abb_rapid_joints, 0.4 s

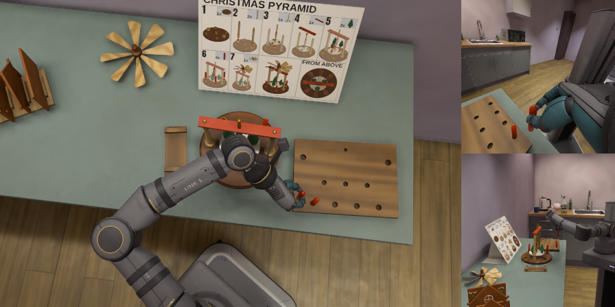R joints -2 87 -101 112 38 75 117, 82 -372 185, -33 -52 -79, -84 54 0, 3, tips 14 28 104, 14 50 105, 6 38 53. Torso joints 594. Base. Camera 85 -130 1192, 18 -20 -96, -76 -65 -1
MoveAbsJ [-1.8,87.3,-100.6,112.5,38.0,74.6,117.4], vmax, fine, tool0;
g_MoveTo 3.1;
Set_thumb [13.6,27.8,103.9];
Set_index [13.7,49.5,104.6];
Set_middle [5.7,37.6,52.8];
Set_torso [594.5];
Set_base [0.0,0.0,0.0];

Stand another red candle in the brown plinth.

MoveAbsJ [-1.7,87.3,-100.5,112.5,38.0,74.5,117.3], vmax, fine, tool0;
g_MoveTo 0.0;
Set_thumb [15.0,37.5,100.9];
Set_index [15.1,40.8,101.5];
Set_middle [5.7,37.6,52.7];
Set_base [96.7,28.9,0.0];
